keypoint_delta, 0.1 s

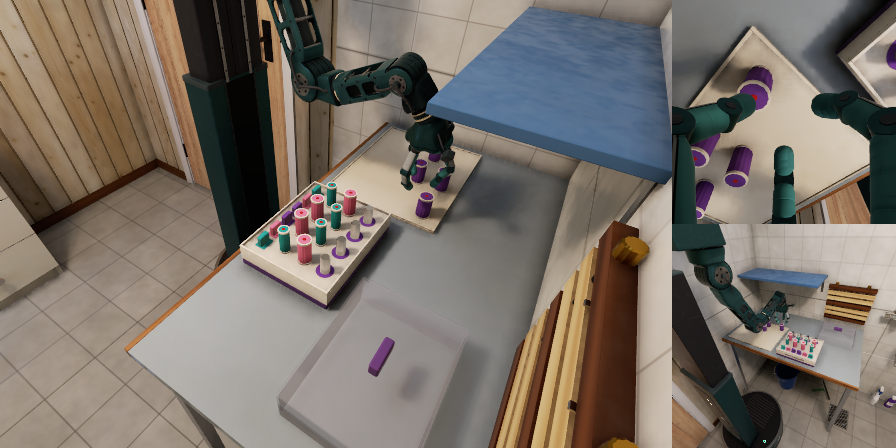R 214 500 696, 0 100 0, -95 0 31, 52, tips 0 -35 152, 29 17 152, -30 17 152. Base. Camera 1468, 3 68 73, 100 -4 0

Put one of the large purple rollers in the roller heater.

R526522506506500499497501501t500500500i501500500m500499500
